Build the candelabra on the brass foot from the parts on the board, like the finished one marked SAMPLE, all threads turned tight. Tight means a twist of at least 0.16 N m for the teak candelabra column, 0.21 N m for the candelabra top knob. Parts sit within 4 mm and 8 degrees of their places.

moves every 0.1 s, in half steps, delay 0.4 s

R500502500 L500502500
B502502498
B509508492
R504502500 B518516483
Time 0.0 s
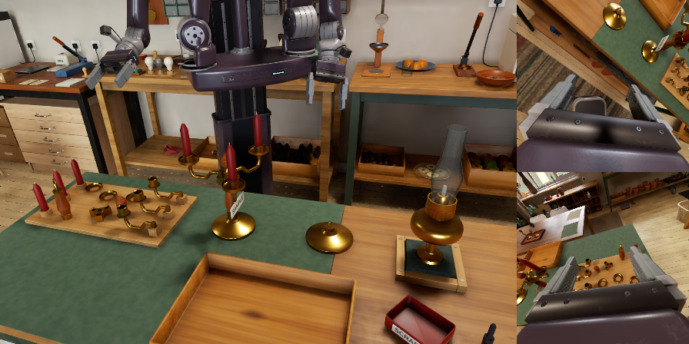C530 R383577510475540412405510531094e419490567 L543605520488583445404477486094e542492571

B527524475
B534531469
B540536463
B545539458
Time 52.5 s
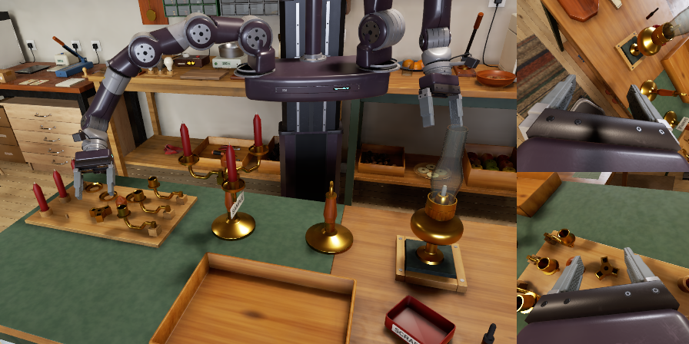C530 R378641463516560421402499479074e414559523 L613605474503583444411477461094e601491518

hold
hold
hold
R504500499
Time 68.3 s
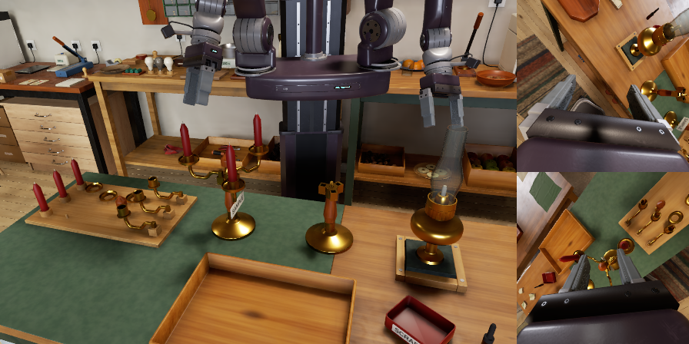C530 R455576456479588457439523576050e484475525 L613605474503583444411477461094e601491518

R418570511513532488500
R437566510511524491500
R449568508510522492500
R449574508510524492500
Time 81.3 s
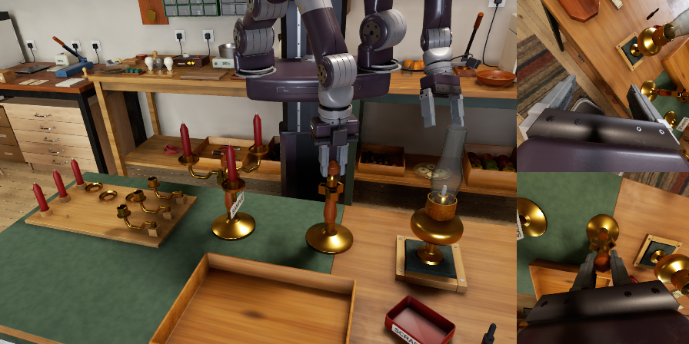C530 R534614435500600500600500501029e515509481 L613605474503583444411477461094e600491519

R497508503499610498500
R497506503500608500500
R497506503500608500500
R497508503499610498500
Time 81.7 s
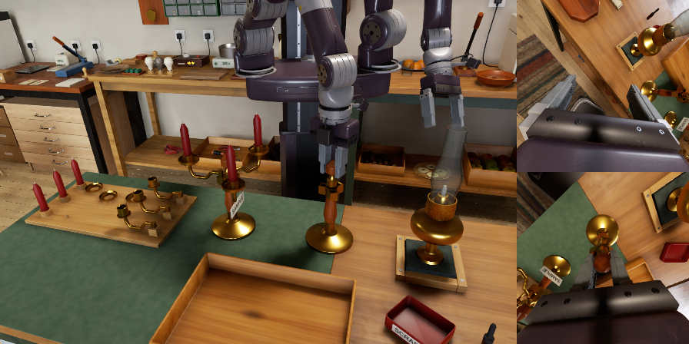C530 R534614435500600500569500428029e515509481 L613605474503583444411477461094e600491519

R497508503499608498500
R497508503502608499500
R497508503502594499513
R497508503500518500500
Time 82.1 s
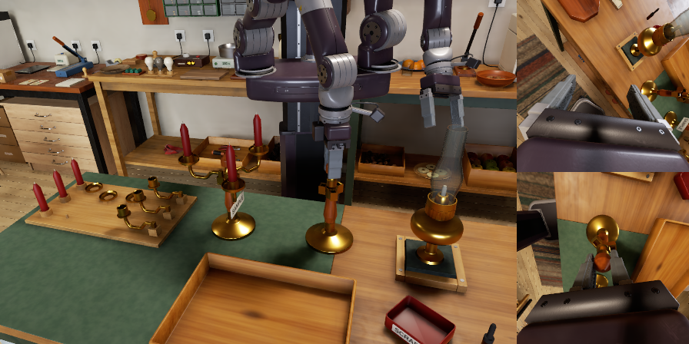C530 R534614435500600500506500400029e515510481 L613605474503583444411477461094e600491519

R498504501500436500500
R499498503500396500500
R499496503500388500500
R499496503498390501500
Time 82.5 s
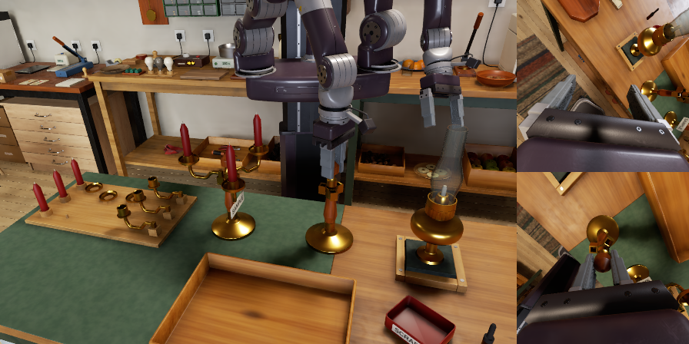C530 R534615435500600500432500426030e515510481 L613605474503583444411477461094e600491519

R499500503500388500500
R497502503500388500500
R496502501500390500500
R498500501500390500500
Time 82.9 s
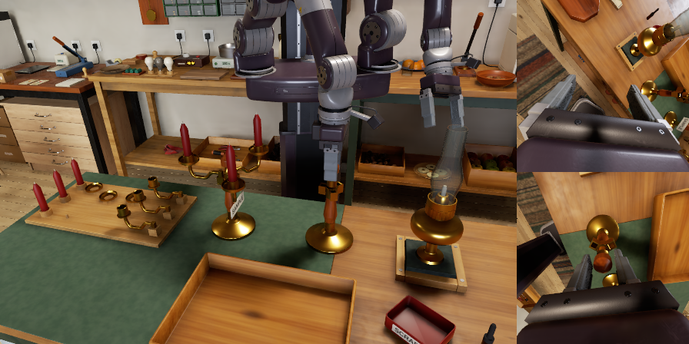C530 R534615435500600500471500404042e515510481 L613605473503583444411477461094e600491520

R499502503500388500500
R499502503500388500500
R498500501500388500500
R498500501498390501500
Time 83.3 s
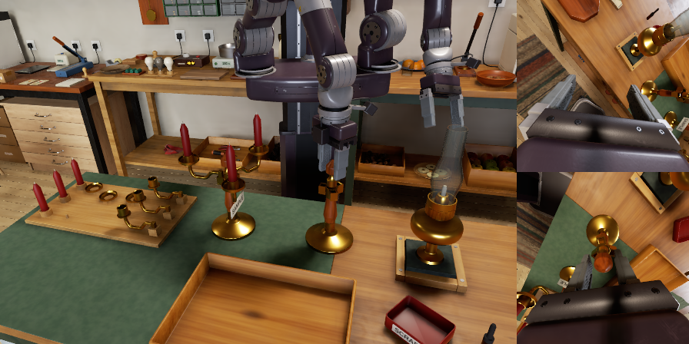C530 R534615435500600500561500420042e515510481 L613605474503583444411477461094e600491520

R497502503498390501500
R497502503500390500500
R499502503500388500500
R499502503500388500500
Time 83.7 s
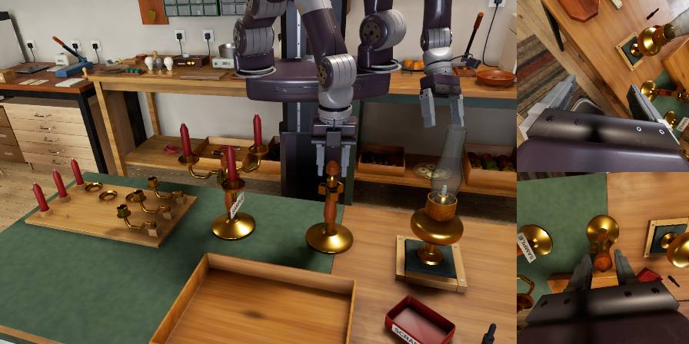C530 R534615435500600500600500493042e515510481 L613605474503583444411477461094e600491520

R499500503500390500500
R498500501498390501500
R498502501498390501500
R499502503500390500500
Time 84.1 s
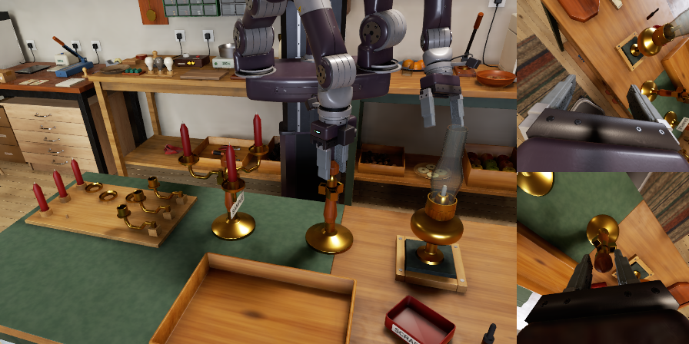C530 R534615435500600500579500561042e515510481 L613605474503583444411477461094e600491520

R499500503500390500500
R498500501498390501500
R496500501498390501500
R497502503500388500500
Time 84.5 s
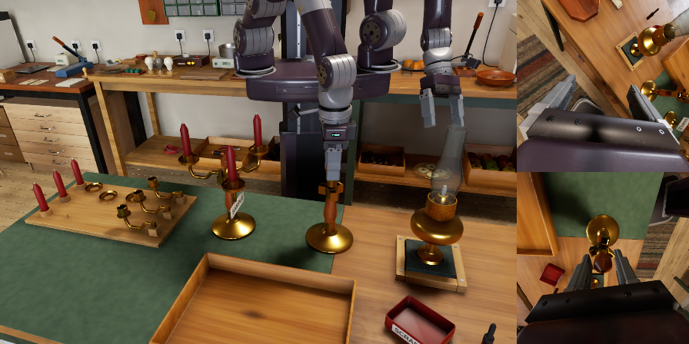C530 R534615435500600500507500600042e515510482 L613605474503583444411477461094e600491520

R499502503500404500460
R499502503499482498460
R499502503499566498467
R497504503500604500500
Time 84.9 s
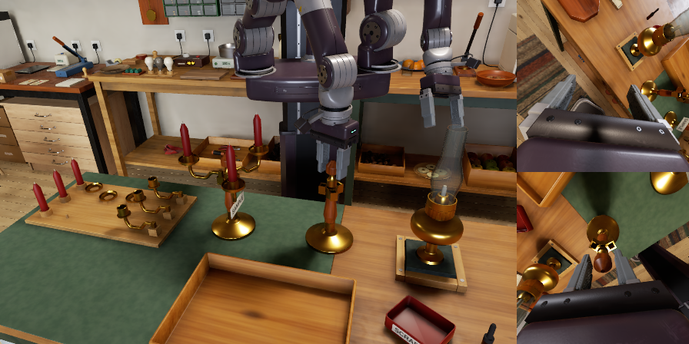C530 R534614435499600500424499565042e515510482 L613605474503583444411477461094e600491520

R497506503500612500500
R497508503499612498500
R497508503501612497500
R497508503501612497500
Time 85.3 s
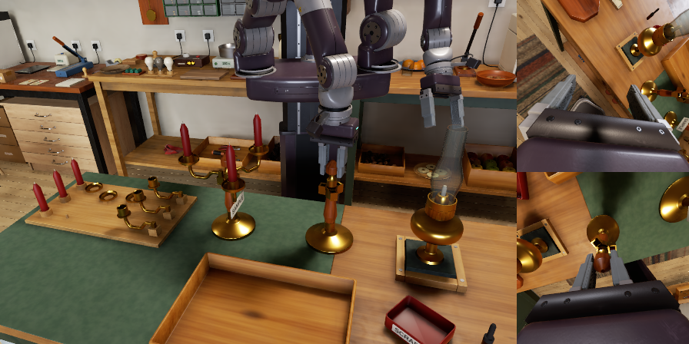C530 R534615435500600500414500552029e515510482 L613605473503583444411477461094e600491520

R497508503502612499500
R497510503502610499500
R497508503502610499500
R497508503502610499500
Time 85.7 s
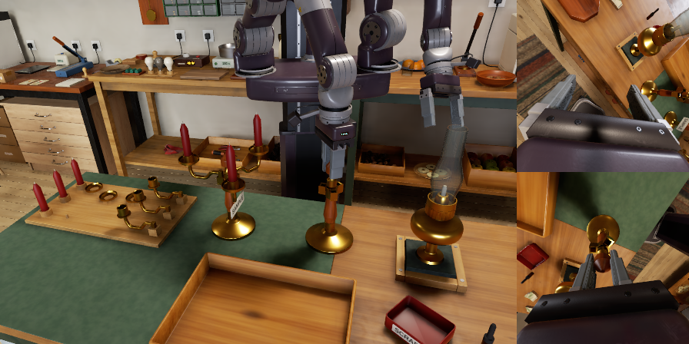C530 R534615435500600500481500598029e515510482 L613605474503583444411477461094e600491519

R499508503502612499500
R499508503502612499500
R497508503501610497500
R496508501501610497500
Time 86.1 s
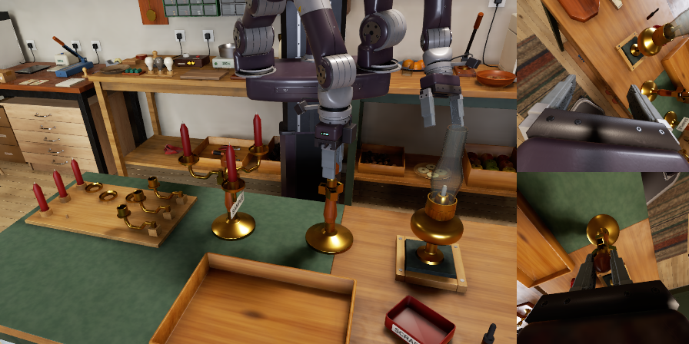C530 R534615435500600500561500580029e515510482 L613605474503583444411477461094e600491519

R496508501501612497500
R496508501501612497500
R496506501501612497500
R496506501499610498500
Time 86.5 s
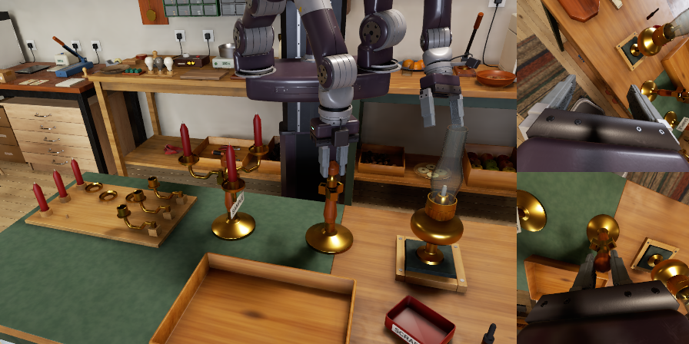C530 R534615435500600500600500509029e515510482 L613605474503583444411477461094e600491519

R496506501500610500500
R496508501500610500500
R496506501500612500500
R496506501500610500500
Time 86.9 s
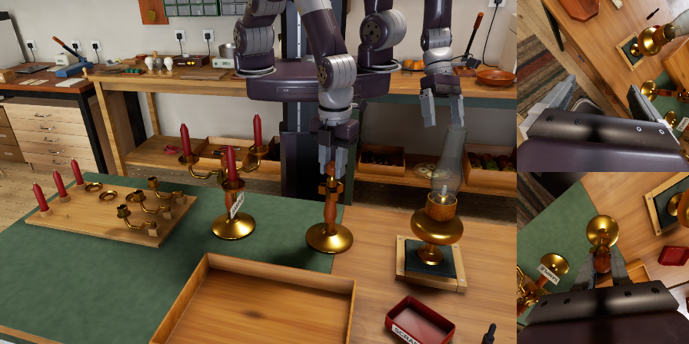C530 R534615435500600500579500439029e515511482 L613605474503583444411477461094e600491519

R496508501500610500500
R497508503499612498500
R497506503499604498500
R497506503500566500500
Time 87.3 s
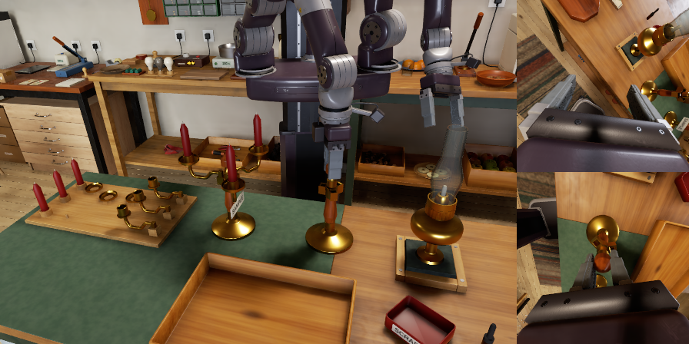C530 R534615435500600500498500400029e515511482 L613605474503583444411477461094e600491519

hold
hold
hold
R497506503500474500513
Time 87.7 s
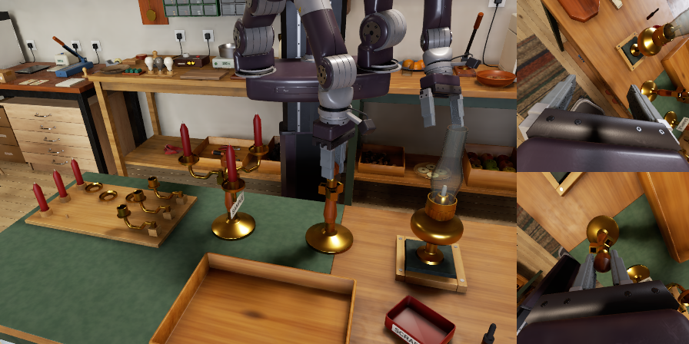C530 R534615435500600499426500433029e515511482 L613605474503583444411477461094e600491519

R497506503500430500500
R496504501500400500500
R498502501500390500500
R499500503500390500500
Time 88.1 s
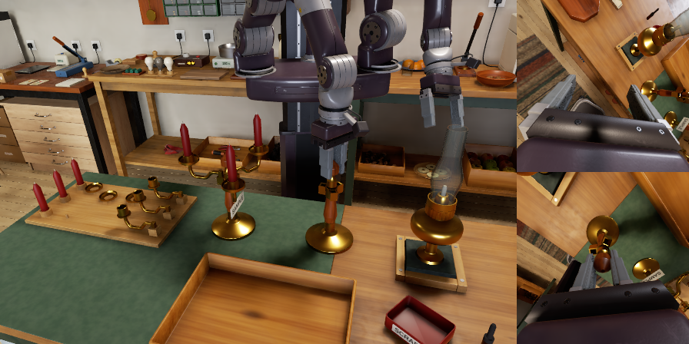C530 R534615435500600499419499441029e515511482 L613605474503583444411477461094e600491519

R499500503498390501500
R499500503498390501500
R499502503500388500500
R496502501500388500500
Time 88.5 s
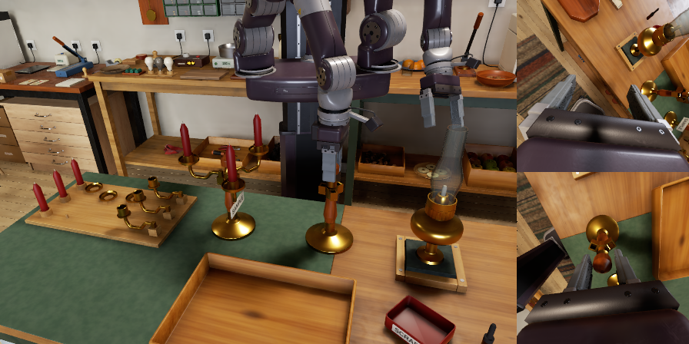C530 R534616435500600500472500404042e515511482 L613605473503583444411477461094e600491520

R496502501500390500500
R499502503500390500500
R499502503498390501500
R499502503498390501500
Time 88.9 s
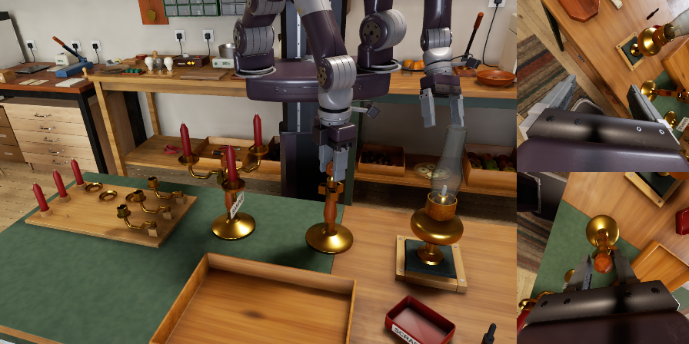C530 R534615435500600500553500415042e515511482 L613605474503583444411477461094e600491520

R499500503500390500500
R499500503500390500500
R498502501498390501500
R498502501498388501500
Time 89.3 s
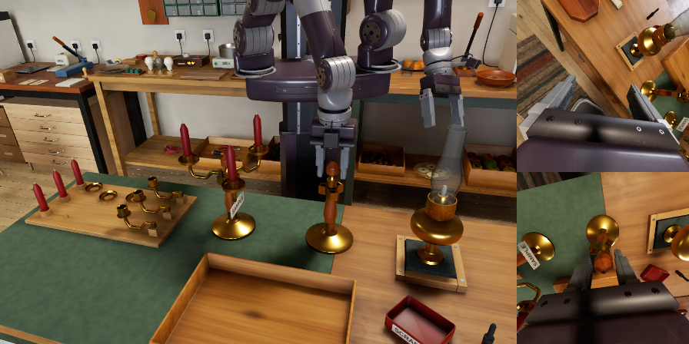C530 R534616435500600500598500482042e515511482 L613605473503583444411477461094e600491520

R499500503498388501500
R497500503500390500500
R497502503500388500500
R498502501498390501500
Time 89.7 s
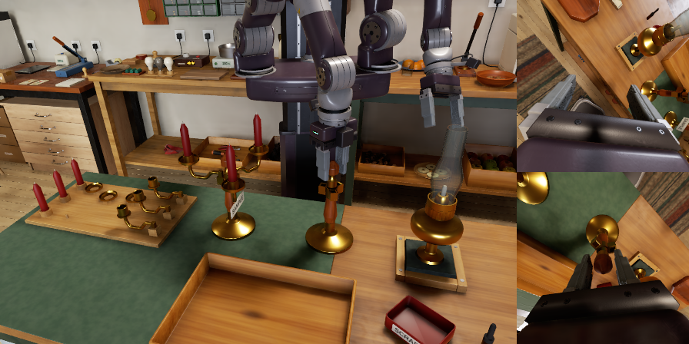C530 R534616435500600500580500561042e515511482 L613605474503583444411477461094e600491520

R498502501498390501500
R499500503498390501500
R499500503498388501500
R499500503500390500500
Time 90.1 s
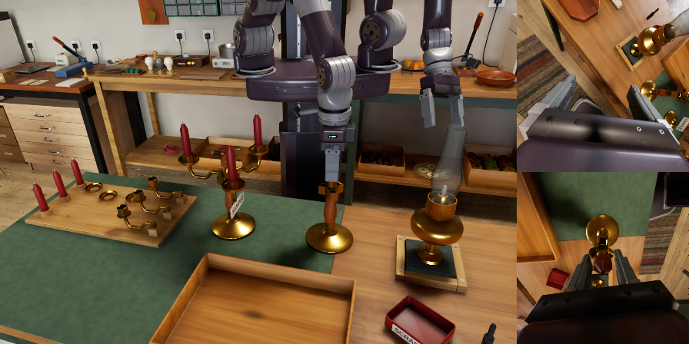C530 R534616435500600501508499600042e515511482 L613605474503583444411477461094e600491520

R497502503500390500500
R496502501500440500460
R498502501500528500460
R499502503500590500460
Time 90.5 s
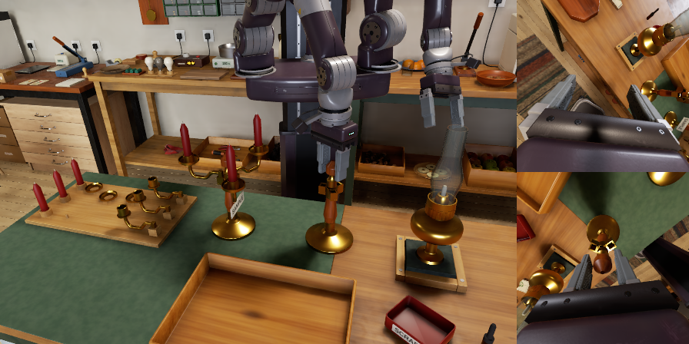C530 R534616435500600500431500572042e515511482 L613605474503583444411477461094e600491520

R497502503500608500490
R497504503499612498490
R497508503499610498490
R499508503500610500500
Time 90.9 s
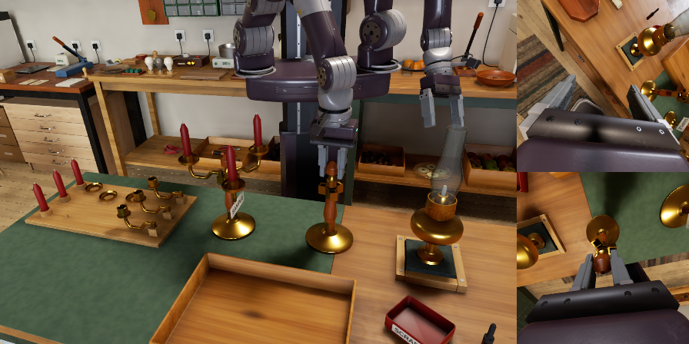C530 R534616435500600500407500536030e515512482 L613605474503583444411477461094e600491520

R499508503500612500500
R497510503501610497500
R497508503501610497500
R499508503502612499500
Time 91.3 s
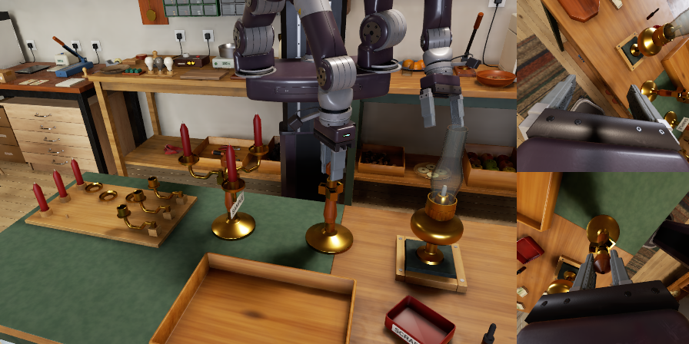C530 R534616435500600500471500596029e515512482 L613605474503583444411477461094e600491519

R499508503502610499500
R497508503502610499500
R496508501502610499500
R498508501502610499500
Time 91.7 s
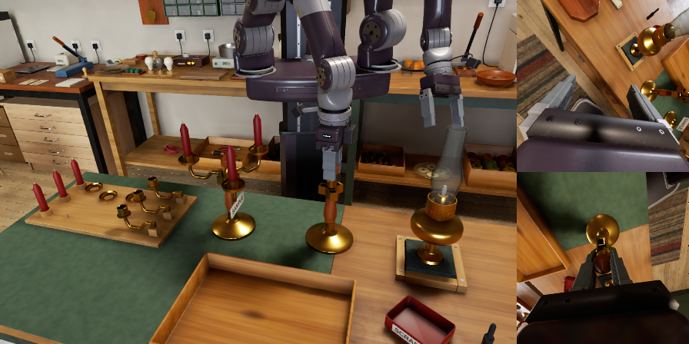C530 R534616435500600500552500585029e515512482 L613605474503583444411477461094e600491519

R496508501501610497500
R496508501499612498500
R496508501501612497500
R496508501501610497500
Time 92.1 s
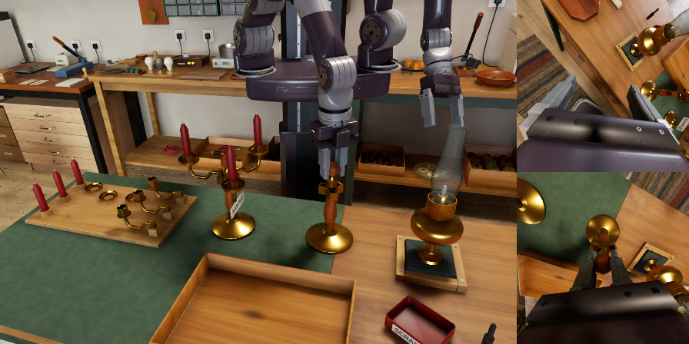C530 R534616435500600500596500529029e515512482 L613605474503583444411477461094e600491519

R496508501499610498500
R496508501500610500500
R496508501500610500500
R496508501499610498500
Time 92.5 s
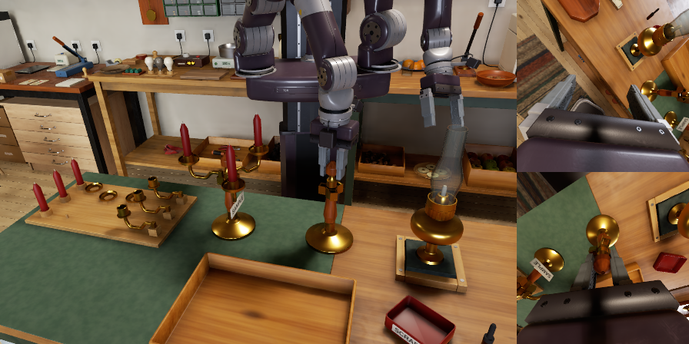C530 R534616435500600500580500440029e515512482 L613605474503583444411477461094e600491519

R496508501499610498500
R496508501500612500500
R497510503500610500500
R497508503500560500513
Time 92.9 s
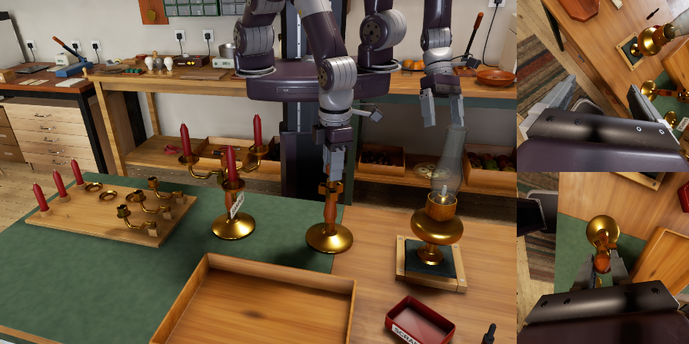C530 R534616435500600500509500400029e515512482 L613605474503583444411477461094e600491519

R497508503500472500500
R496508501500412500500
R498500501500392500500
R499496503500390500500
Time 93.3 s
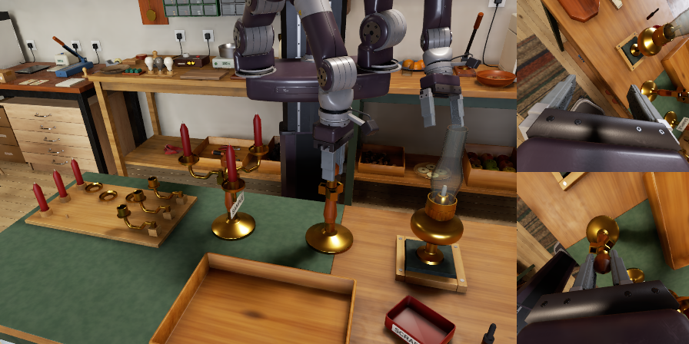C530 R534616435500600500432500427029e515512482 L613605474503583444411477461094e600491519

R499494503498390501500
R497498503498390501500
R499500503500392500500
R499502503500390500500
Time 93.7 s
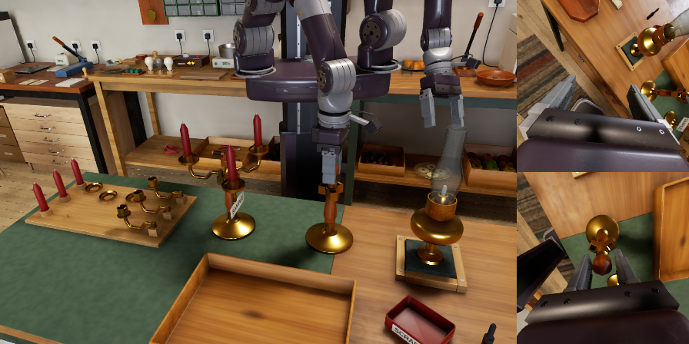C530 R534617435500600500472500404042e515513482 L613605473503583444411477461094e600491519

R498502501500390500500
R498500501500390500500
R499500503500390500500
R497502503500392500500
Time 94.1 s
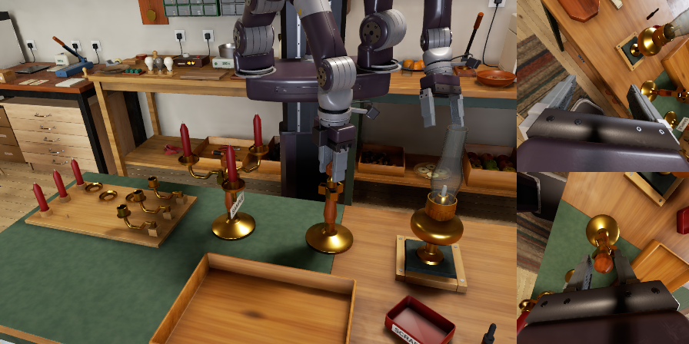C530 R534616435500600500551500414042e515512482 L613605474503583444411477461094e600491520

R497502503500390500500
R499502503498390501500
R499500503498390501500
R499500503500390500500
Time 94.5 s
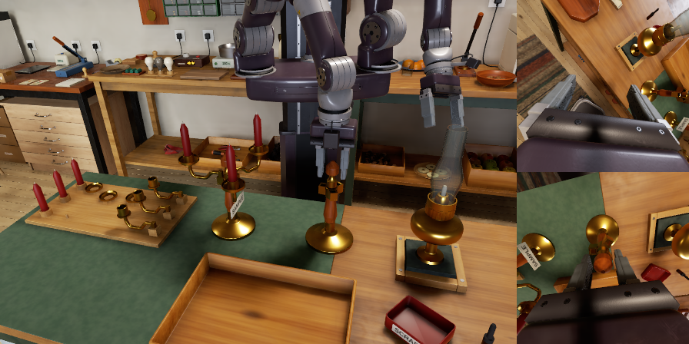C530 R534616435500600500598500480042e515512482 L613605474503583444411477461094e600491520

R498502501500392500500
R498502501498392501500
R497502503498390501500
R497500503500390500500
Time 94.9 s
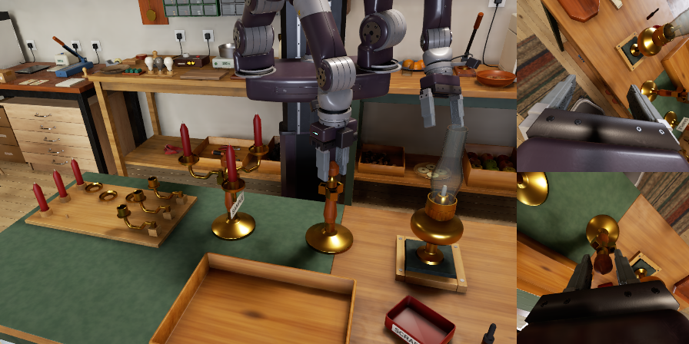C530 R534616435500600500581500559042e515512482 L613605474503583444411477461094e600491520

R499500503500390500500
R498502501498392501500
R498502501498392501500
R499500503500392500500
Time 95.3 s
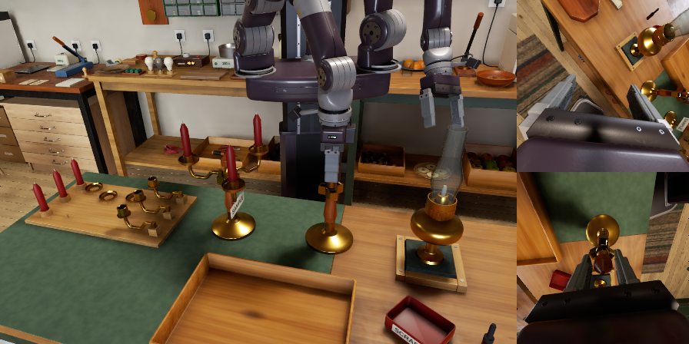C530 R534616435500600500522500598042e515512482 L613605473503583444411477461094e600491520

R499502503500390500500
R499502503498390501500
R499502503498392501500
R497500503500414500500
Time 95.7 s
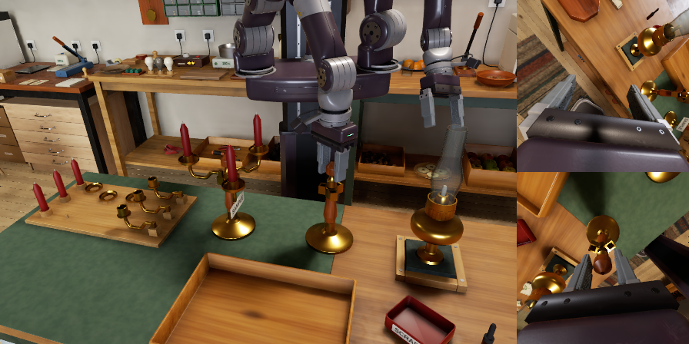C530 R534616435500600500443500582042e515512482 L613605474503583444411477461094e600491520

R496500501499458498500
hold
R499502503500500500500
hold
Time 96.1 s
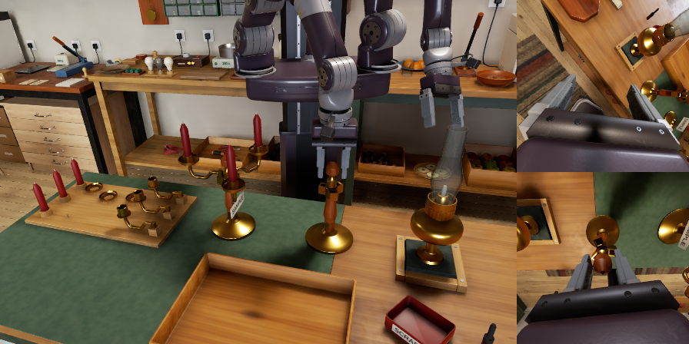C530 R534616435499600500400499503042e515512482 L613605474503583444411477461094e600491520

hold
R498500501500526500460
R498500501500570500460
R499502503500600500470
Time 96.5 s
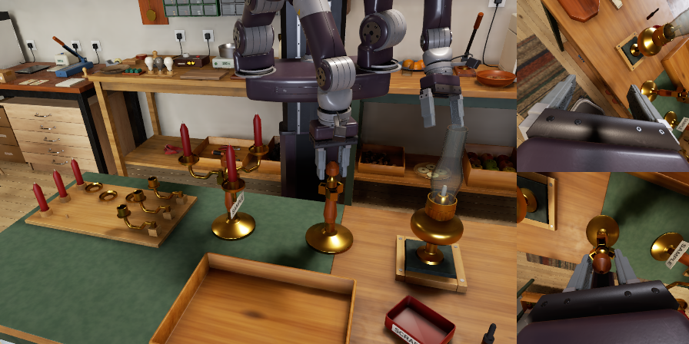C530 R534616435500600500401500485042e515512482 L613605474503583444411477461094e600491519

R497504503499608498500
R496506501499592498500
R497510503501564497500
R497510503501544497500
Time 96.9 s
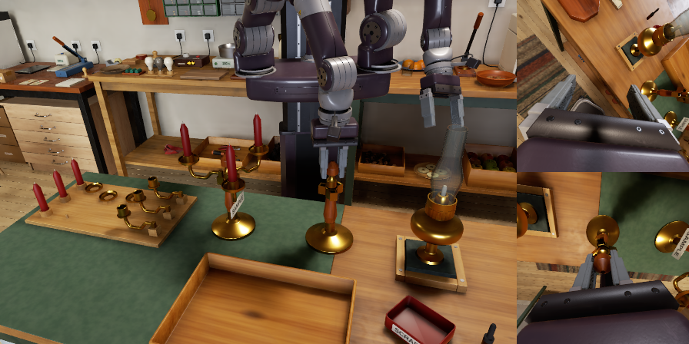C530 R534616435499600500400499509029e515512482 L613605474503583444411477461094e600491520

R497510503500538500500
R496510501500536500500
R496510501500536500500
R497510503500552500500
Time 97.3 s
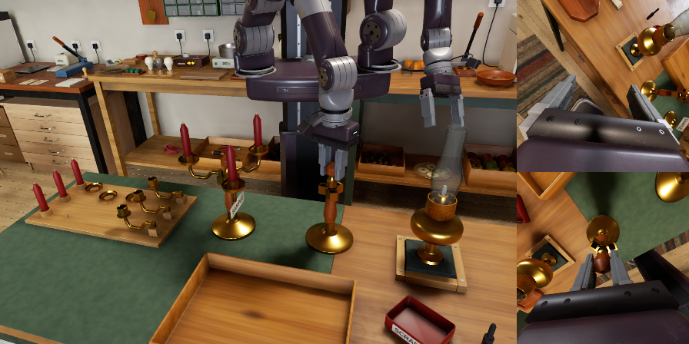C530 R534616435500600500427500568029e515512482 L613605474503583444411477461094e600491519

R497510503502582499500
R497510503501602497500
R497510503501608497500
R497510503502610499500
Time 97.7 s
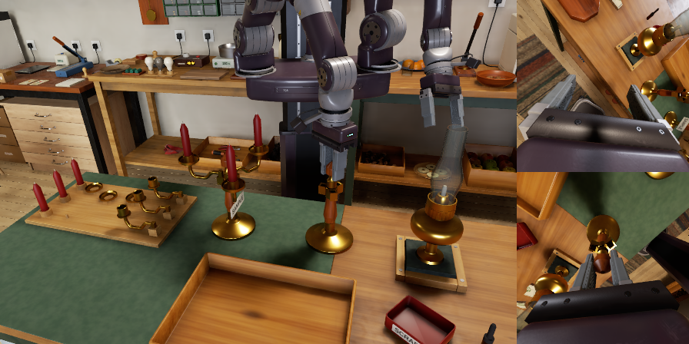C530 R534616435500600500449500586029e515513482 L613605474503583444411477461094e600491519

R497508503502610499500
R497508503502608499500
R497510503502610499500
R497510503502610499500
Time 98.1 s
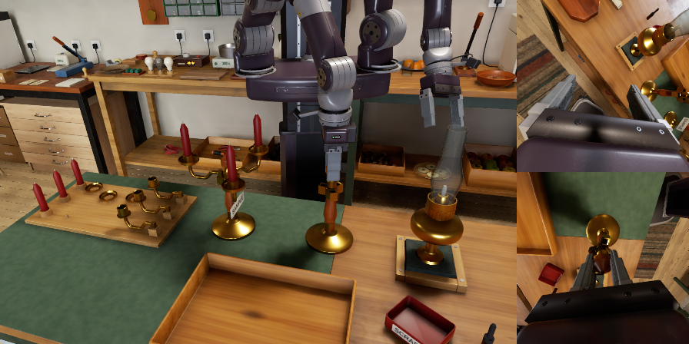C530 R534616435500600500517500599029e515512482 L613605474503583444411477461094e600491519

R497508503501610497500
R497508503501610497500
R497508503501610497500
R497508503501610497500
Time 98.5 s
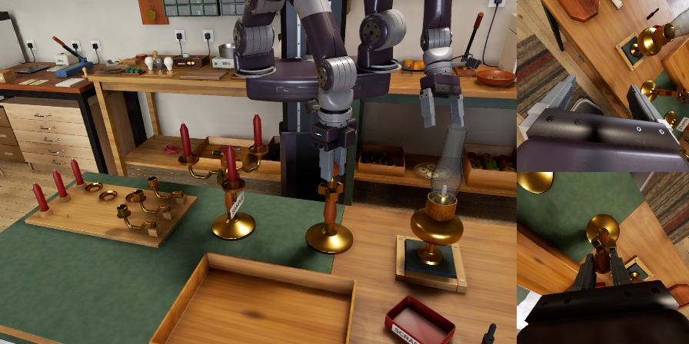C530 R534616435500600499584501554029e515512482 L613605474503583444411477461094e600491519

R497510503501610497500
R497508503501610497500
R497508503501610497500
R497508503499610498500
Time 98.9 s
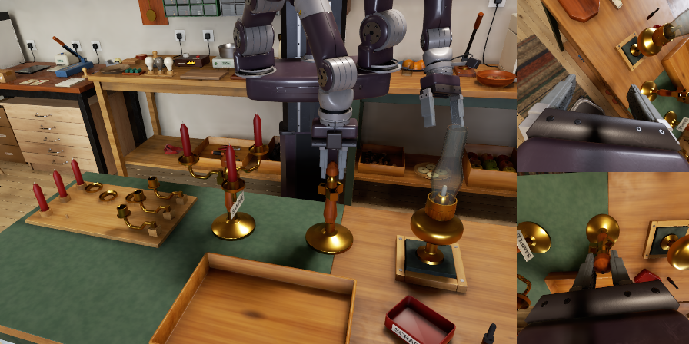C530 R534616435499600499597501475029e515512482 L613605474503583444411477461094e600491519

R497508503499610498500
R497508503499608498500
R497508503499610498500
R497508503500610500500
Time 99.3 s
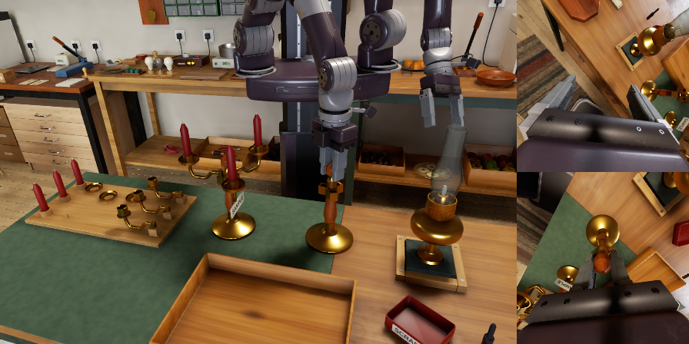C530 R534616435500600500547500412029e515513482 L613605474503583444411477461094e600491519

R497508503500610500500
R497508503500562500513
R497508503500472500500
R498506501500410500500
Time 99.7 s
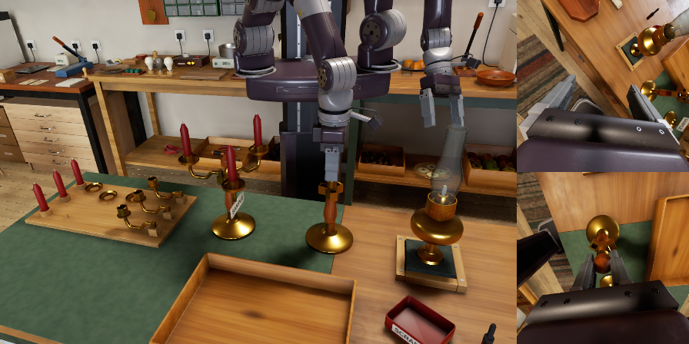C530 R534616435500600500466500406029e515513482 L613605474503583444411477461094e600491519

R498498501500390500500
R499496503499388498500
R499496503499388498500
R499500503498390501500
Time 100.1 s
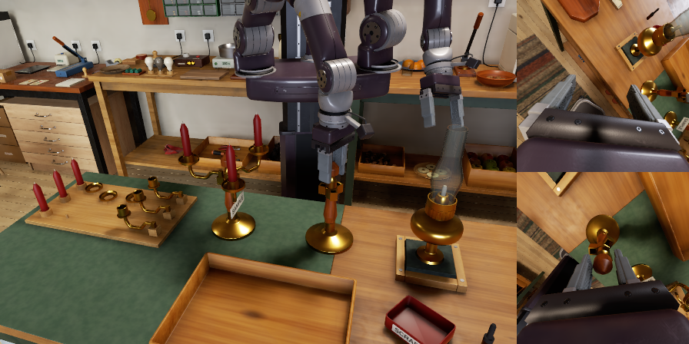C530 R534617435500600500436500424042e515513482 L613605474503583444411477461094e600491519

R498500501498388501500
R499502503500390500500
R497502503500390500500
R497502503500388500500
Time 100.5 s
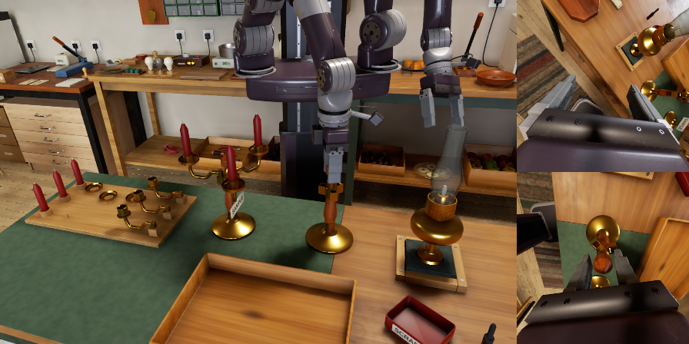C530 R534616435500600500513500401042e514513482 L613605474503583444411477461094e600491520

R498500501498390501500
R498500501498390501500
R499502503500388500500
R499502503500390500500
